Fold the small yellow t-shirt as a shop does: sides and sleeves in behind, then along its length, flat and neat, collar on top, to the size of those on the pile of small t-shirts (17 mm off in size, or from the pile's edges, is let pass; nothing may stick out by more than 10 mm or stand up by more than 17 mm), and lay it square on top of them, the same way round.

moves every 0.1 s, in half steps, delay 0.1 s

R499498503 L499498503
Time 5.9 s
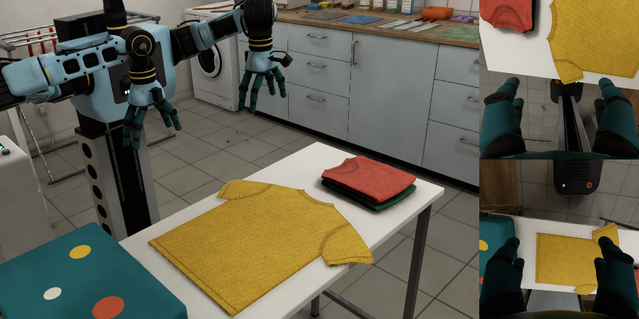C528 R440609499500600500566500575112t519434631i519566631m481566631r481434631e370565470 L509602528500600500434500425112t519566631i519434631m481434631r481566631e510560604

B504500497
B513498491
B525496483
B536495476
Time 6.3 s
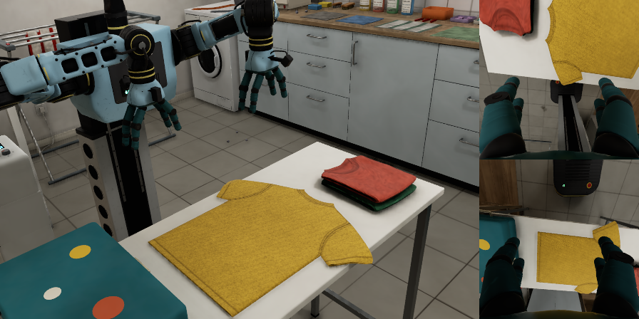C528 R440608495500600500568500574112t519434631i519566631m481566631r481434631e370565467 L510602523500600500432500426112t519566631i519434631m481434631r481566631e514560597

R503504492 L503504492 B544494471
B546493469
B544493470
B537495474
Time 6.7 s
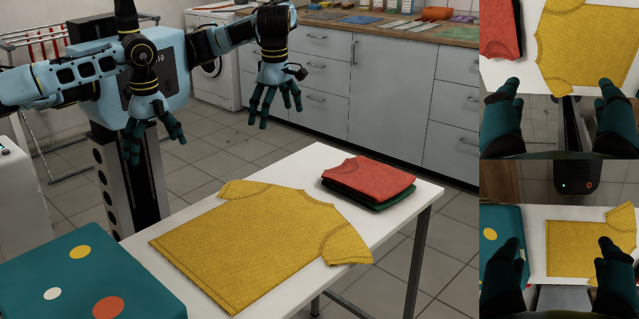C528 R445609475500600500574500567112t519434631i519566631m481566631r481434631e371565455 L517603497500600501426500432112t519566631i519434631m481434631r481566631e525560572

B527496481
B514498490
hold
hold
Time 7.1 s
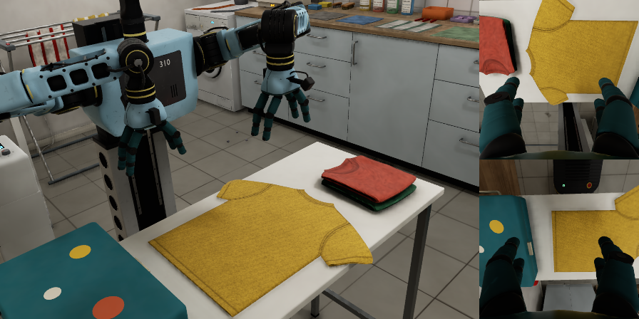C528 R445609468500600500576500565112t519434631i519566631m481566631r481434631e371565451 L517602487500600501424500435112t519566631i519434631m481434631r481566631e530560562

hold
hold
hold
hold
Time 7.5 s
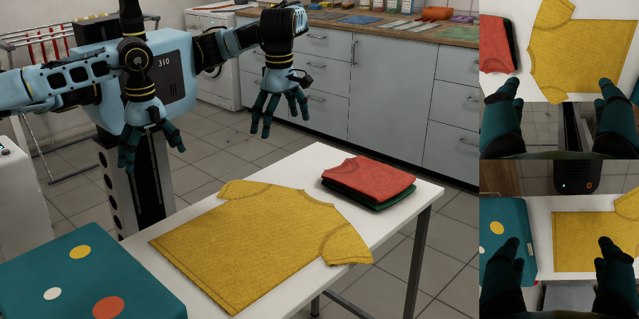C528 R445609469500600500576500565112t519434631i519566631m481566631r481434631e371565451 L517602488500600500424500435112t519566631i519434631m481434631r481566631e529560562

hold
hold
hold
hold
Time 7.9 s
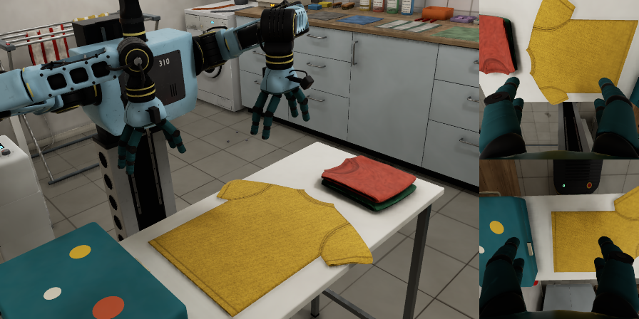C528 R444609469500600500576500565112t519434631i519566631m481566631r481434631e371565451 L517602488500600500424500435112t519566631i519434631m481434631r481566631e530560562

Rt500501500i500499500m500499500r500501500 Lt500499500i500501500m500501500r500499500
R499500503500506500500t500512500i500488500m500488500r500512500 L496502506500506500500t500488500i500512500m500512500r500488500
R497500504500512500500 L495504512500512500500
R497500504500520500500t500511500i500489500m500489500r500511500 L493506517500520500500t500489500i500511500m500511500r500489500
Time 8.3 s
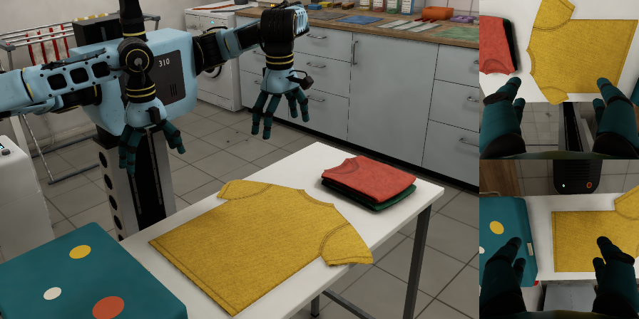C528 R445609469500600500578500563098t519443632i519558632m481558632r481442632e371565451 L517602488500600500422500437099t519557632i519442632m481442632r481558632e530560563

R497502504500524500500t500510499i500490499m500490499r500510499 L492508520500524500500t500489500i500511500m500511500r500489500
R497502504500526500500t500511500i500490500m500490500r500510500 L491510522500526500500t500489500i500511500m500511500r500489500
R497502504500528500500t500511500i500489500m500489500r500511500 L489512523500528500500t500489500i500511500m500511500r500489500
R496502505500530500500t500512500i500489500m500489500r500511500 L488512524500530500500t500489500i500511500m500511500r500489500
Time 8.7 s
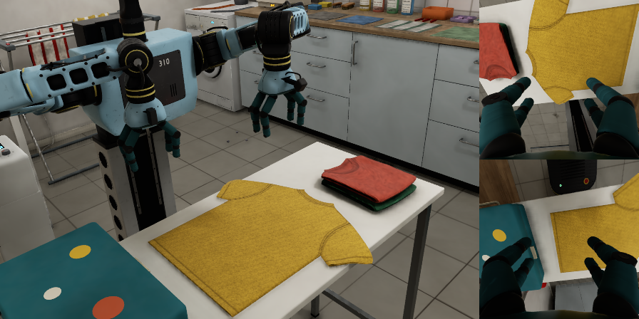C528 R444609469500600500586500551075t519456631i519546631m481546631r481454631e371565451 L516604491500600500414500449074t519544631i519454631m481454631r481546631e531561565

R496502505500532500500t500512500i500489500m500489500r500511500 L489512526500532500500t500489500i500511500m500511500r500489500
R496504505500534500500t500512500i500489500m500489500r500511500 L488514529500534500500t500489500i500511500m500511500r500489500
R496504505500536500500t500512500i500489500m500489500r500511500 L488514529500536500500t500488500i500511500m500511500r500489500
R496504505498538501500t500507500i500488500m500488500r500512500 L487516531501538502500t500489500i500512500m500512500r500488500
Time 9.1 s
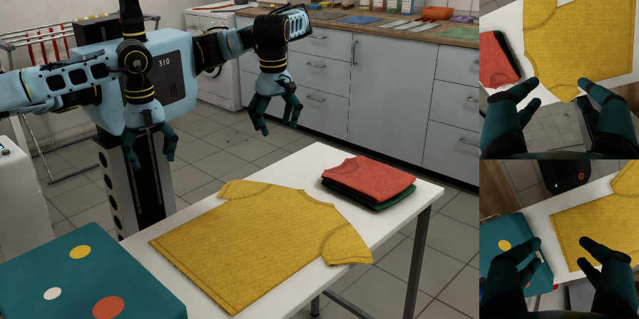C528 R444610469500600500594500534048t519470631i519534631m481534631r481466631e370566451 L514606495500600500406500466049t519531631i519466632m481466632r481534632e533563569

R496502505498540501500t500505500i500489500m500489500r500511500 L487516531501540502500t500494500i500510500m500510500r500489500
R496502505500542500500t500504500i500494500m500494500r500506500e497492504 L485516532501542502500t500496499i500506499m500506499r500494499
R496504505500542500500t500505499i500494499m500494499r500506499 L485516532500542500500t500496499i500505499m500505499r500495499
R496504505500544500500t500514496i500482494m500482494r500518494 L485518532500544500500t500499500i500502500m500502500r500498500
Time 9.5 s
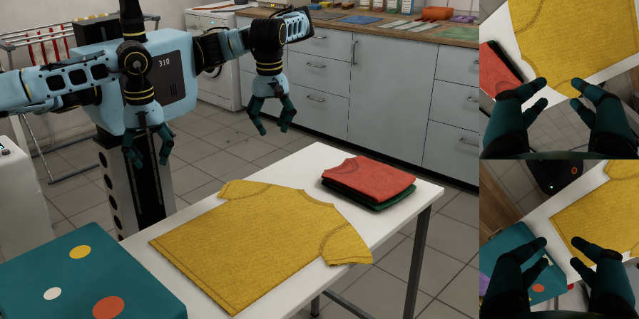C528 R443611470500600500599500511033t519476631i519525631m481525631r481475631e369565451 L512609500500600500401500488033t519524631i519475631m481475631r481525631e535565572

R496504505500544500500t500501500i500499500m500499500r500501500 L483518533500544500500r500499500
R496504505500544500500t500497501 L483518533500544500500
R496504505500544500500i500508502m500508502r500492502 L484518535500544500500e507508519
R496504505500544500500 L486516534500544500500e506504521
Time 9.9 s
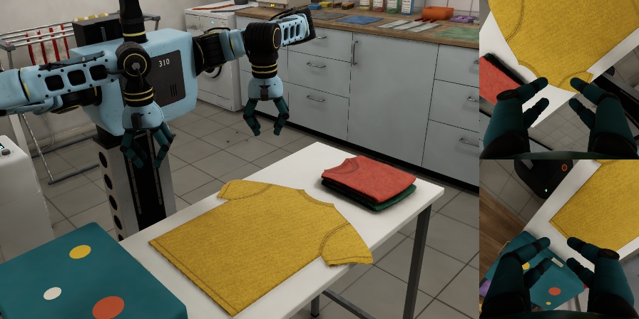C528 R443611470500600500599500486029t519477631i519522631m481522631r481478631e369565451 L509612505500600499401500513032t519524631i519476631m481476631r481524631e537567576

R496504505500542500500 L486516534502544499500
R496504505500542500500 L485516532502542499500
R495502503500540500500 L485518532501540502500
R495502503500540500500 L486516530501540502500
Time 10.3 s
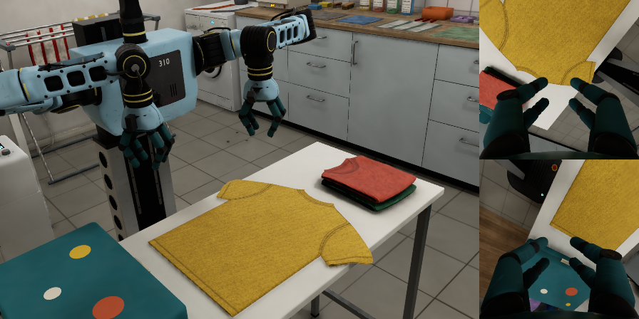C528 R442612470500600500593500463031t519476631i519524631m481524631r481476631e368564451 L507615510501600500407501537032t519524631i519476631m481476631r481524631e538568580

R496502505500540500500 L486516530501540502500
R496504505500538500500 L486514530500538500500
R496504505498536501500 L487514527500536500500
R496504505498532501500 L489514526500532500500
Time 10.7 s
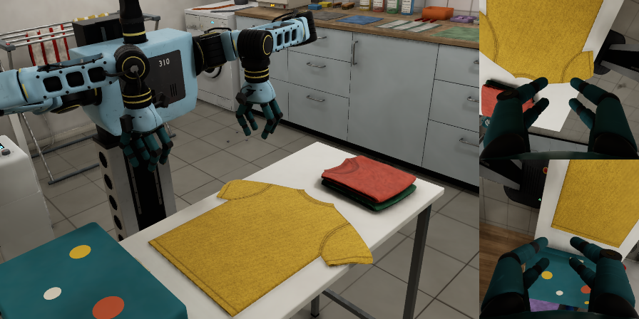C528 R441613471500600500583500444031t519476631i519524631m481524631r481476631e368565452 L505618515500600500417500556032t519524631i519476631m481476631r481524631e539570583

R497502504500530500500 L488512524500530500500
R497502504500528500500e496494502 L489512523502528499500
R496502502500528500500 L490510521502526499500
R496502502499524498500 L492510520500524500500
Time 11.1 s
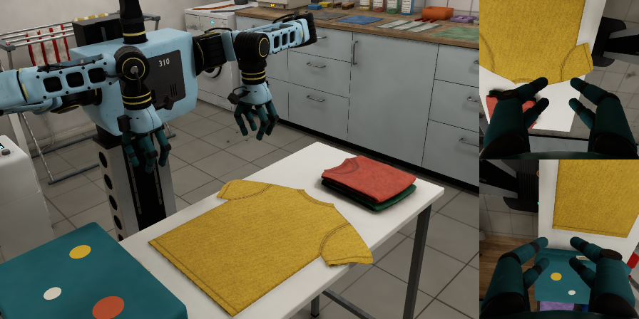C528 R441613471500600500572501431031t519476631i519524631m481524631r481476631e367564452 L503620518500600500428500569032t519524631i519476631m481476631r481524631e540571585

R496500502499522498500 L491508518500522500500
R497500504
hold
hold
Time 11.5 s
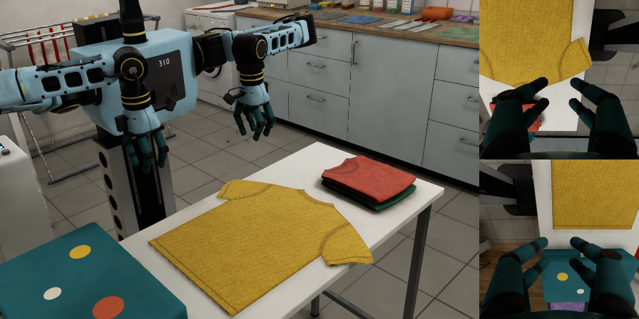C528 R441614471500600500565500424031t519476631i519524631m481524631r481476631e367564452 L502621520500600500435501576032t519524631i519476631m481476631r481524631e540572586

hold
hold
L499500503
hold
R497498504 L498500505
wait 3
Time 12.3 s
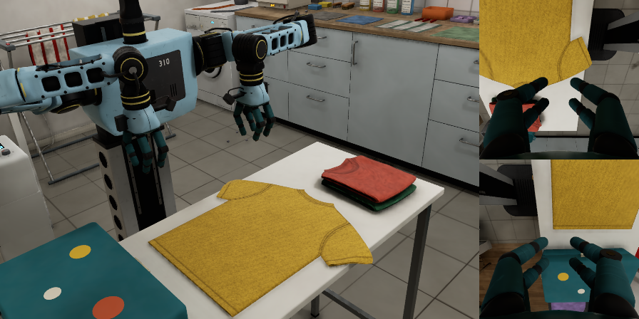C528 R441613471500600500565500424031t519476631i519524631m481524631r481476631e367564452 L502621521500600500435500576032t519524631i519476631m481476631r481524631e540572587

hold
R499514503 L492510506
R499530503 L484522513
R500548504 L478534518
R500558504 L474542520
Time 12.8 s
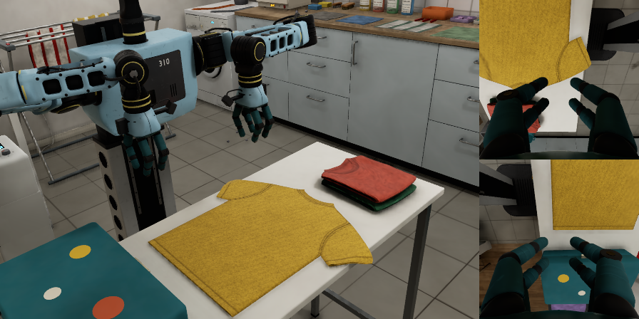C528 R441617471500600500565500424031t519476631i519524631m481524631r481476631e367565452 L500624522500600500435500576032t519524631i519476631m481476631r481524631e540573587

R500566504 L472550523
R500572504500500500500 L470556524e504518503
R500578504 L470562524e503518501
R500584504e510522493 L472566523
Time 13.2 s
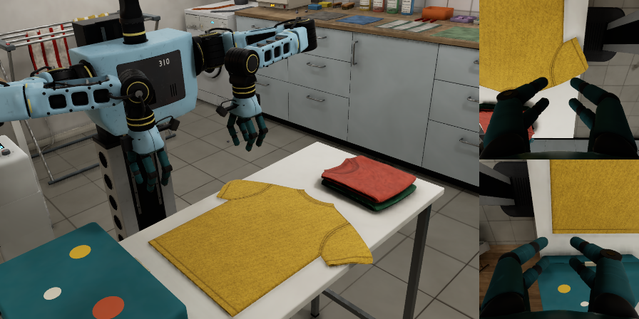C528 R441629472500600500565500424031t519476631i519524631m481524631r481476631e368569450 L496633525501600500435501576032t519524631i519476631m481476631r481524631e541576587

R500586504 L473572523
R499586503 L475574522
R497586504 L477574521
R497584504 L481574516
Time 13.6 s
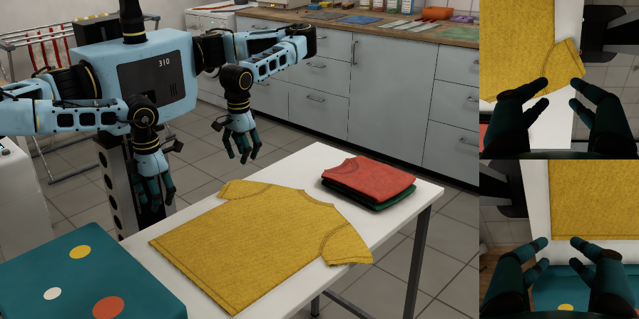C528 R441643472500600500565500424031t519476631i519524631m481524631r481476631e370574449 L492645529501600500435500576032t519524631i519476631m481476631r481524631e541581586

R498580505 L484572513
R500576504 L488570511
R499568503e521522496 L491564509
R499562503 L492558506
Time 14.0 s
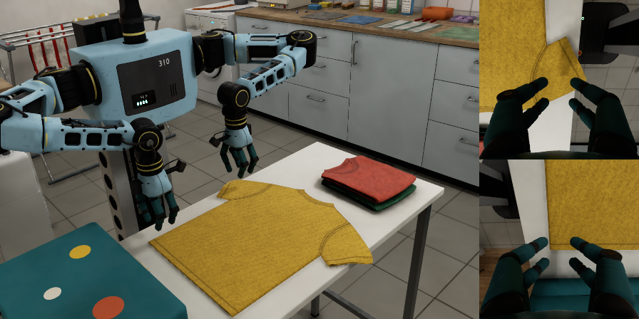C528 R441656472499600500565501424031t519476631i519524631m481524631r481476631e373579448 L490657530501600500435500576032t519524631i519476631m481476631r481524631e541586585

R498552501 L496552505
R498546501 L497544504
R498530501 L499528503
L499514503
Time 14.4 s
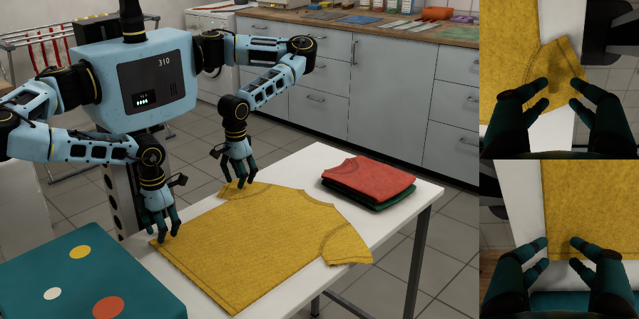C528 R441664472500600500565500424031t519476631i519524631m481524631r481476631e374581448 L489665531500600500435500576032t519524631i519476631m481476631r481524631e540590584

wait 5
L498498501
hold
hold
R499500503 L498502501
R499504503 L498504501
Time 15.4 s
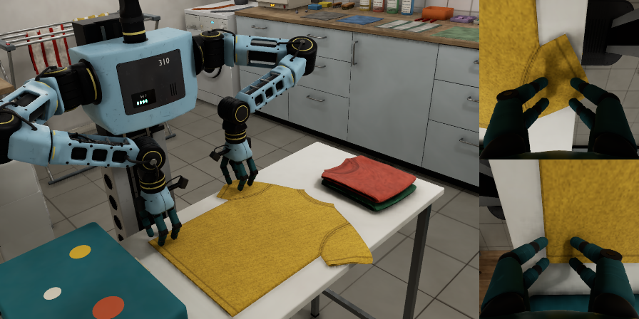C528 R441665472500600500565500424031t519476631i519524631m481524631r481476631e375582448 L489665531500600500435500576032t519524631i519476631m481476631r481524631e540590584

R498506501 L498506501
R500508500 L500508500
R500508500 L500508500
hold
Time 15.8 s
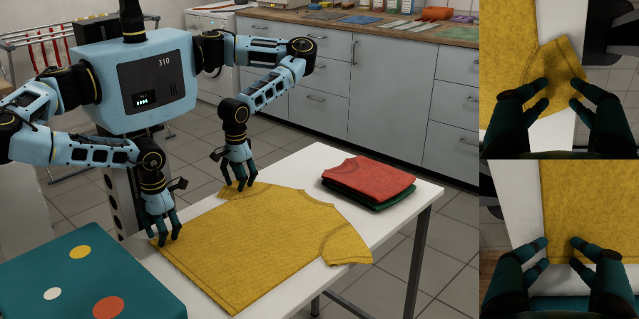C528 R441666472500600500565500424031t519476631i519524631m481524631r481476631e375582448 L489666531500600500435500576032t519524631i519476631m481476631r481524631e540591583

R499504503 L498504501
hold
hold
hold
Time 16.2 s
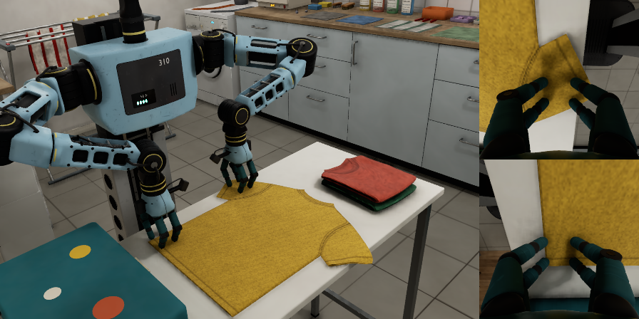C528 R441667472500600500565500424031t519476631i519524631m481524631r481476631e375582448 L489667530500600500435500576032t519524631i519476631m481476631r481524631e540591583

R500500500 L499502503
R500502500
R500504500 L499504503
R498504501 L499504503
hold
Lm500501499
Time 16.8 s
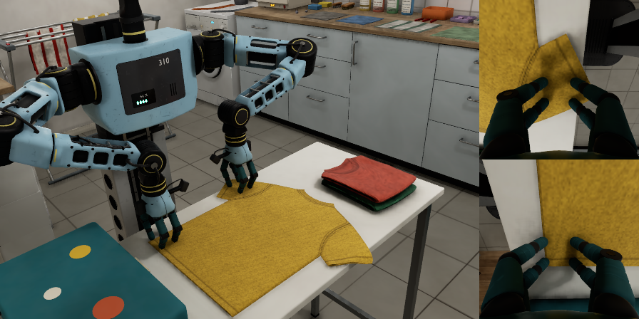C528 R441667472500600500565500424031t519476631i519524631m481523631r481476631e375583448 L489667531500600500435500576031t519523631i519476631m481477631r481523631e540591583

Li500501499
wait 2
R500502500t500505500i500496500m500496500r500505500 L502504499t500495500i500505500m500504500r500495500
R503502496 L503504496i500504500
R504502495t500505500 L504502495t500495500
R504502495t500505500i500496500m500496500r500505500 L506502495t500495500i500504500m500504500r500495500
R504502495t500505500i500496500m500496500r500505500 L506502495t500495500i500504500m500504500r500496500
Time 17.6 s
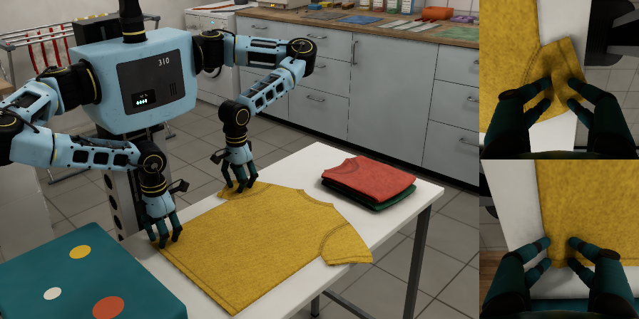C528 R442667472500600500565500424023t519481631i519520631m481520631r481480631e376583448 L490667530500600500435500576023t519519631i519480631m481480631r481519631e540591583

R504502495t500505500i500496501m500496501r500505500 L506502495500500500500t500495500i500504500m500504500r500496500
R504502495t500505500i500496501m500497501r500505500 L505502493t500495500i500504500m500504500r500496500
R504502495t500505500i500496501m500497501r500505500 L505502493t500495500i500504500m500504500r500496500
R504502495t500505500i500496500m500496500r500505500 L505502493t500495500i500504500r500496500
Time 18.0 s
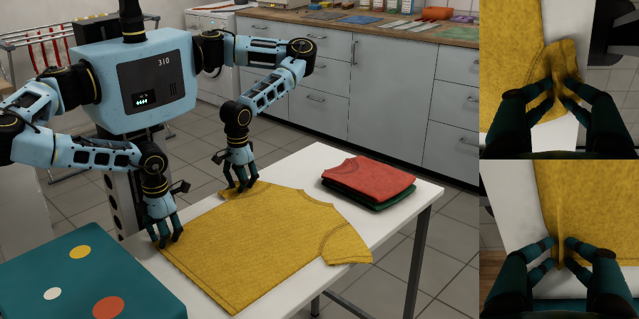C528 R443667471500600500565500424012t519487631i519515631m481515631r481486631e376583448 L490667529500600500435500576012t519513631i519485631m481485630r481515631e540591583

R504502495t500506500i500495500m500496500r500505500 L506502495t500495500i500504500m500503500r500496500
R503502496t500506500i500495500m500496500r500505500 Lt500495500m500503501r500496500
Rt500506499m500496500r500505500 Lt500495500i500503501m500503501r500496500
Rt500506499i500495500m500496500r500505500 Lt500495500i500503501m500503501r500501500
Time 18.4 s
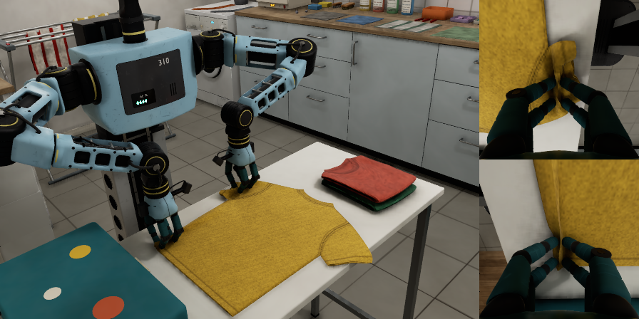C528 R443667470500600500565500424002t519492632i519511631m481511631r481491631e376583448 L491667528500600500435500576002t519507631i519489630m481489631r481511631e540591583

R500502500t500502499i500494500m500495500r500506500 Lt500495500i500504500m500504500
Ri500499499r500507499 Lt500499500i500506500m500505500
Ri500499499m500494500r500508499 Lt500499499m500505500
Rm500495499r500504498 Li500502499m500505500
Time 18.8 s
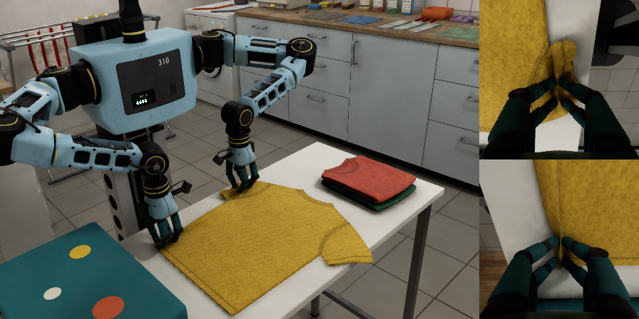C528 R444667470500600500565500424002t519492632i519511632m481510632r481492633e376583448 L491667528500600500435500576001t519507632i519490632m481492631r481512631e540591583

Rt500514493i500479490m500480490r500522488 Lm500506500
Rt500525484i500463475m500464474r500538471 Lm500506499
Rt500532476i500454461m500455460r500547456 Lt500492496i500512495m500510495r500491496
Rm500456460 Lt500480489i500530483m500526482r500473485
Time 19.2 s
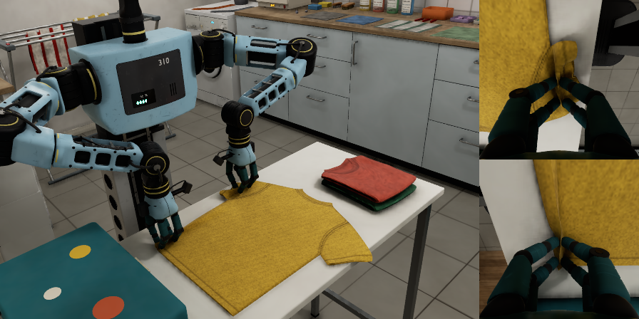C528 R444667470500600500565500424000t519494631i519509631m481509632r481493632e377583447 L491667528500600500435500576001t519507632i519490631m481496632r481513631e540591583

Rr500546457 Lt500471480i500542467m500538466r500459470
Lt500468476i500545461m500541460r500456465
R498502501 L499500503
R500496500501500502500 L500490500501500502500r500457465
R500490500504500503500 L502478499504500503500
R502484499505500504500 L504468495504500503500
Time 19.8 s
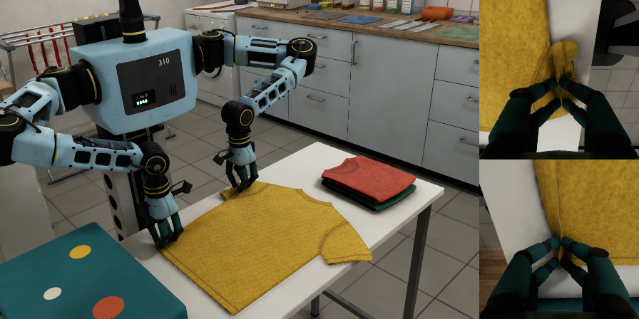C528 R444667470499600501565501424000t519494631i519508631m481509632r481493632e377582447 L492666528499600500435499576000t519507631i519491631m481497631r481512630e540590583

R502482499505500504500 L506466495506500504500
R503482496505500504500 L507466492506500504500
R504482495506500504500 L510468488507500505500
R506484495507500505500 L512468485505500506500
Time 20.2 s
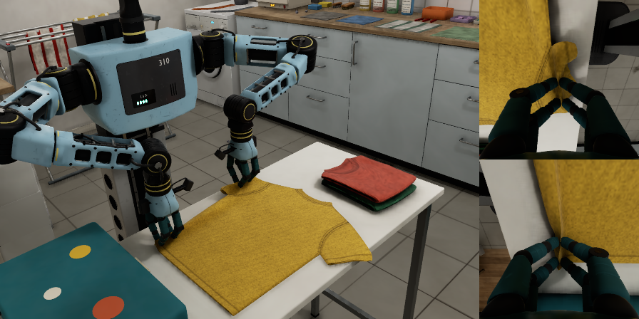C528 R444664469497600503565505424000t519494631i519508631m481509632r481493632e377582447 L493661526497600504435495576000t519507631i519492631m481497631r481512630e540588583

R505484493507500505500 L513468482505500506500
R507486492508500507500 L517470480508500507500
R506486490508500507500 L520472477508500507500
R508486489508500507500 L521474476508500507500
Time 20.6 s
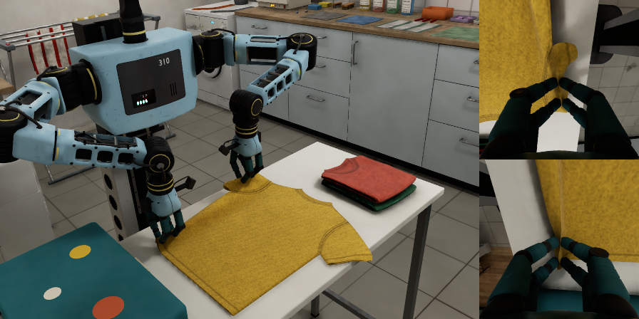C528 R445661468493599508565510425000t519494631i519508631m481508632r481493632e379581447 L495656523493599508435490575000t519507631i519492631m481497631r481512630e540586582

R508486489508500507500 L522476473508500507500
R512488487508500507500 L524478472508500507500
R512488487508500507500 L526482471510500506500
R512490487509500509500e530494501 L527484468510500506500
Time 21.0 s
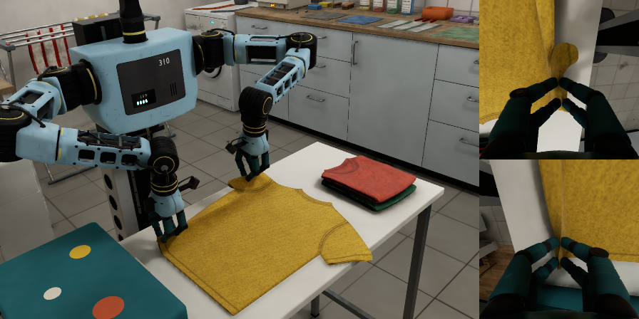C528 R447659465489599513564517425000t519494631i519508631m481508632r481493632e381581447 L499652518489599513436483575000t519507631i519492631m481497631r481512630e540585579

R512492487509500509500 L528486468509500509500e494492470
R511492486509500509500 L527488466509500509500
R512492485509500509500 L530490467509500509500
R513494486509500509500 L527494466509500509500
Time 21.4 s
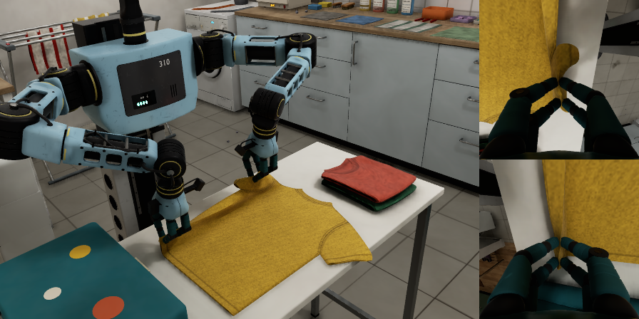C528 R449658463484597518563524426000t519494631i519508631m481508631r481493632e385580447 L504650513484597518437476574000t519507631i519492631m481497631r481512630e539584574

R512496487508500507500 L527496468508500507500
R509498491506500504500 L520498477
hold
hold
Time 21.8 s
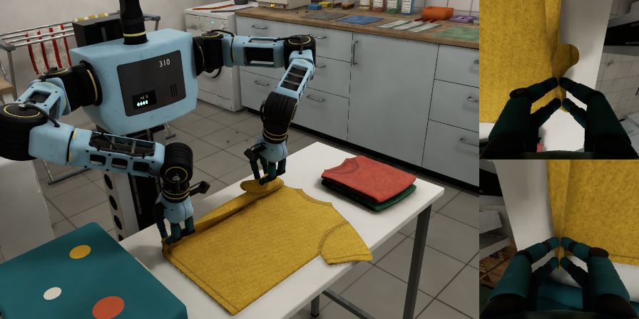C528 R451658461481596522562529428000t519494631i519508631m481508631r481493632e388581448 L508650508481596522438471573000t519507631i519492631m481497631r481512630e537585570

hold
L499498503500500500500
Rm500457461
hold
hold
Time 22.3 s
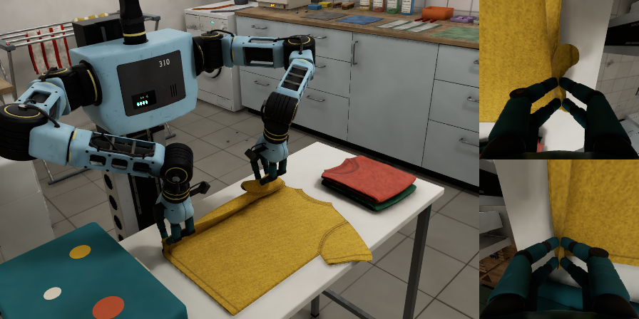C528 R451658461481596522562529427000t519494631i519508631m481508631r481493633e388581448 L508650508481596522438471573000t519507631i519492631m481497631r481512630e537585570

hold
R503498496504500503500 L509502491504500503500
R507500492505500506500 L517504480507500505500
R510502488509500509500 L526506471508500507500
R512502487509500509500 L527508468509500509500
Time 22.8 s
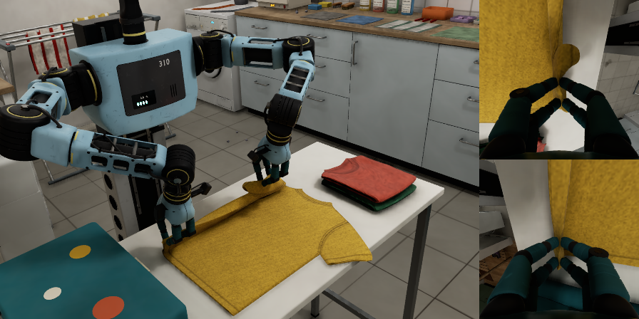C528 R452658460478594525562533428000t519494631i519508631m481508631r481493633e391582448 L510650506478594525438467572000t519507631i519492631m481497631r481512630e536586567

R512502487511500508500 L525510469508500507500
R511504490508500507500 L524512472508500507500
R509506491508500507500 L522516473508502507500
R509508491507500505500 L521518476508502507500
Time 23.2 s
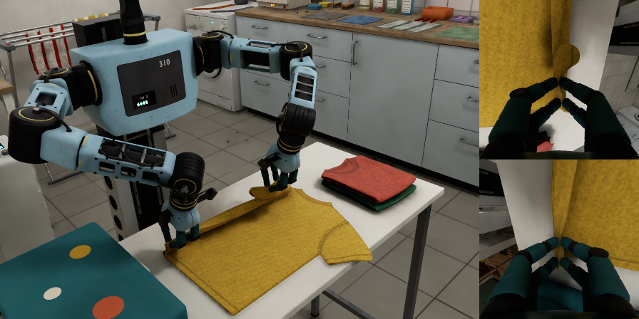C528 R453659458474592530560539430000t519494631i519508631m481508631r481493633e395583448 L514652501474592530440460570000t519507631i519492631m481497631r481512630e533588560

R508508489507500505500 L520522477507500505500
R507510492507500505500 L517524480507500505500m500540461
R505510493505500506500 L516524483506500504500
R505512493505500506500 L513526486506500504500
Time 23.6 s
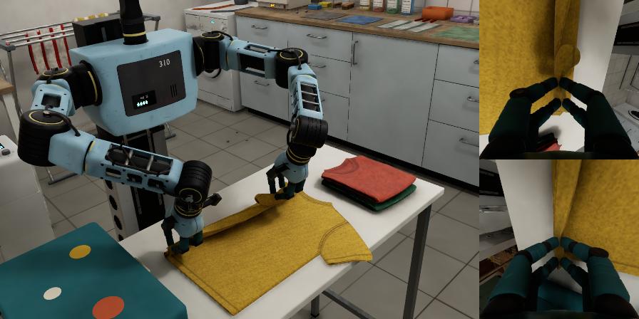C528 R455660456471590534558544432000t519494631i519508631m481508631r481493633e399586449 L518656497471589534442455568000t519507631i519492631m481497631r481512630e529591554

R504512495505500506500 L510528488505500504500
R503514496505500506500 L509528491505500504500
R502514499505500504500 L505530493505500504500
R500514500504500503500 L504530498504500503500
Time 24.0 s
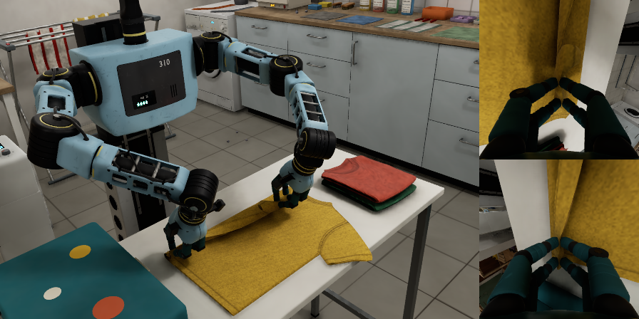C528 R456662456468587537557549434000t519494631i519508631m481508631r481493633e402588450 L519661495468587537443451566000t519507631i519492631m481497631r481512630e524594549

L500520500
R498504501501500502500
L499502503
hold
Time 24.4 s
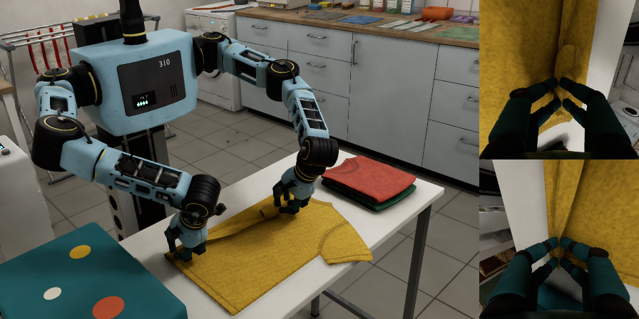C528 R456664455467587538556550434000t519494631i519508631m481508631r481493633e403589451 L520663495468587538444450566000t519507631i519492631m481497631r481512630e523596547

hold
L497500504
R499500503 L495500507
L494502510
R497500504 L492502511
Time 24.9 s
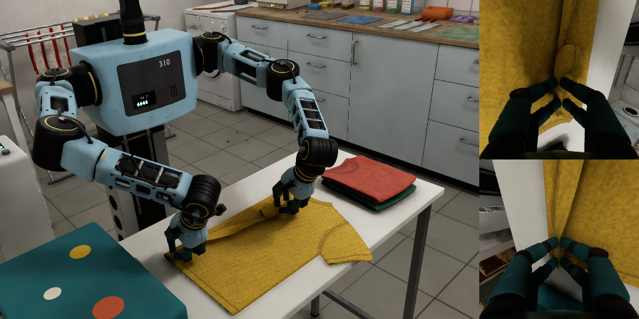C528 R456664455467587538556550434000t519494631i519508631m481508631r481493633e403589451 L519664495468587538444450566000t519507631i519492631m481497631r481512630e523596548

R497500504 L490500512
R496500505 L490500512
L490500512
R497500504 L492500511501500502500
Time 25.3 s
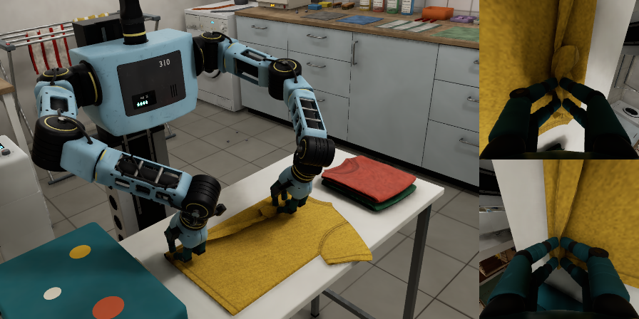C528 R455664456467587538556550434000t519494631i519508631m481508631r481493633e403589451 L518664497468587538444450566000t519507631i519492631m481497631r481512630e525596550

hold
hold
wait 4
L498500505
hold
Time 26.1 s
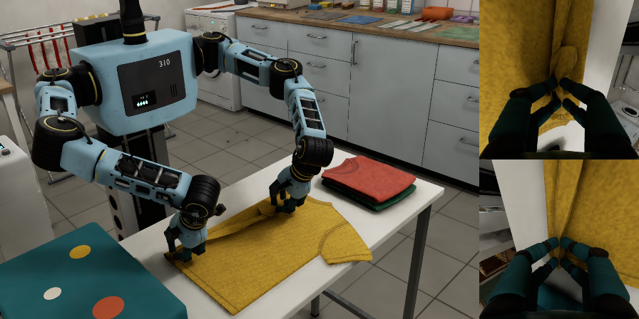C528 R455664456467587538556550434000t519494631i519508631m481508631r481493633e403589451 L517664497467586538444450566000t519507631i519492631m481497631r481512630e525596550

hold
hold
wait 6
R500498500t500528480i500460468m500460467r500542463 L500498500t500471480i500540467m500537467r500460470
R502496499t500512491i500478486m500478485r500523483 L502496499t500488491i500522486m500518486r500477487
